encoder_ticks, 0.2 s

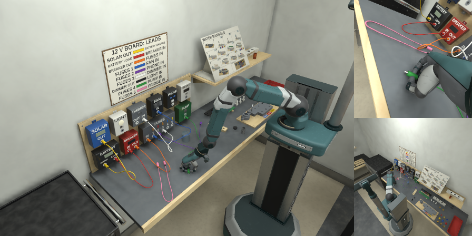R joints 44 62 106 -24 15, 466 -356 837, 10 12 -99, 56 -83 -4, 1, tips 18 36 105, 19 58 107, 7 44 69. Torso joints 777. Base. Camera 1275 307 1951, -60 -56 -57, -68 73 0
2547,2759,3251,1779,2224,1,18,36,105,19,58,107,7,44,69,777,0,0,2048

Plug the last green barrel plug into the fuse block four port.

2577,2765,3249,1744,2385,0,19,48,99,21,45,100,7,44,66,777,0,0,2048
